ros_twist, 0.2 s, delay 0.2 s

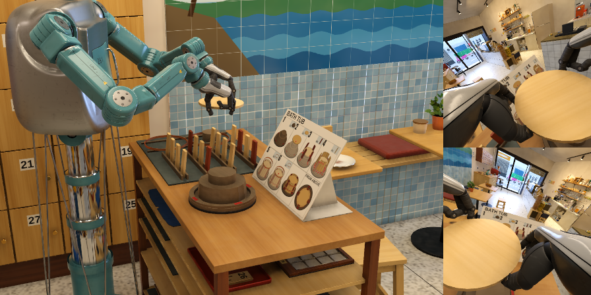R 516 -56 332, 2 33 -94, 100 0 2, 34, tips 15 13 124, 15 80 125, 6 44 75. L 514 93 332, 3 -34 -94, -100 -2 -2, 34, tips 15 -13 125, 15 -79 125, 6 -43 75. Base. Camera 603 -1929 864, -4 94 -33, 100 4 -1

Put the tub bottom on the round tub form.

right_twist: {linear: {x: 0.000, y: 0.000, z: 0.000}, angular: {x: 0.00, y: 0.00, z: 0.00}}
right_gripper: {position: 0.033}
right_thumb: {thumb_x: 0.004, thumb_y: 0.006, thumb_z: 0.000}
right_index: {index_x: 0.000, index_y: 0.000, index_z: 0.000}
right_middle: {middle_x: 0.000, middle_y: 0.000, middle_z: 0.000}
left_twist: {linear: {x: 0.000, y: 0.000, z: 0.000}, angular: {x: 0.00, y: 0.00, z: 0.00}}
left_gripper: {position: 0.033}
left_thumb: {thumb_x: 0.004, thumb_y: -0.003, thumb_z: -0.005}
left_index: {index_x: 0.000, index_y: 0.000, index_z: 0.000}
left_middle: {middle_x: 0.000, middle_y: 0.000, middle_z: 0.000}
cmd_vel: {linear: {x: 0.003, y: -0.010}, angular: {z: -0.05}}
